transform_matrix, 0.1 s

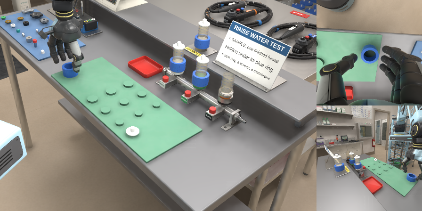R 721 186 916, 1 3 -100, 41 91 3, 68, tips 0 -46 176, 30 44 178, 0 45 179, -30 45 178. Camera -231 -595 1626, 73 32 -60, 42 -91 4
matrix: -0.914 0.406 0.010 0.721 0.406 0.913 0.031 0.186 0.003 0.032 -0.999 0.916; gripper: 0.068; thumb: 0.000 -0.046 0.176; index: 0.030 0.044 0.178; middle: 0.000 0.045 0.179; ring: -0.030 0.045 0.178

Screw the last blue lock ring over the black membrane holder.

matrix: -0.914 0.406 0.019 0.721 0.406 0.913 0.030 0.186 -0.005 0.035 -0.999 0.898; thumb: 0.000 -0.047 0.176; index: 0.030 0.045 0.178
